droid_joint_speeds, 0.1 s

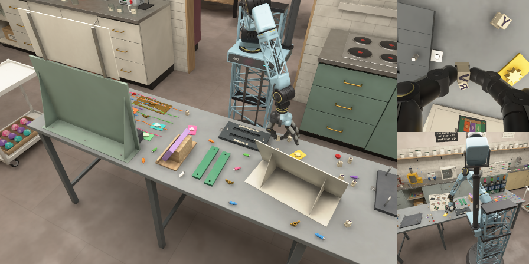R joints -15 46 26 111 -31 28 -40, 559 375 81, -2 8 -100, -18 98 8, 12, tips 0 -19 176, 30 100 174, 0 17 178, -30 100 174. Torso joints 633. Base. Camera 1829 562 1192, -66 -36 -66, -47 88 -1

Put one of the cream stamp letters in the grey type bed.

[-0.04, -0.31, -0.39, 0.27, 0.45, -0.24, 0.97, 1.00, 0.000, 0.000, 0.000, 0.000, 0.000, 0.000, 0.000, 0.000, 0.000, 0.000, 0.000, 0.000, -0.001, 0.000, 0.000, 0.00]
